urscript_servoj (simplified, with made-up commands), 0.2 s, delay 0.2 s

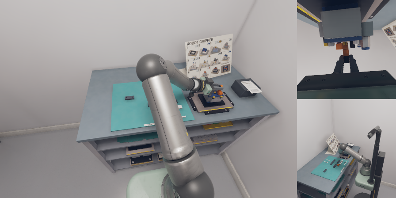R joints -19 52 -50 110 -76 41 -33, 495 -372 136, -4 -98 -20, 100 -4 0, 16. Torso joints 531. Base. Head -9 49. Camera 9 138 660, 65 -10 -75, -15 -99 0
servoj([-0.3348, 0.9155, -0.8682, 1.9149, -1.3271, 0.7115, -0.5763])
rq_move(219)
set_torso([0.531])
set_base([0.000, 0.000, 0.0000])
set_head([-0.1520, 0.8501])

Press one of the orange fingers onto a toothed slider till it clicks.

servoj([-0.3264, 0.9383, -0.8580, 1.9087, -1.3260, 0.7033, -0.5570])
rq_move(255)
set_head([-0.1541, 0.8491])
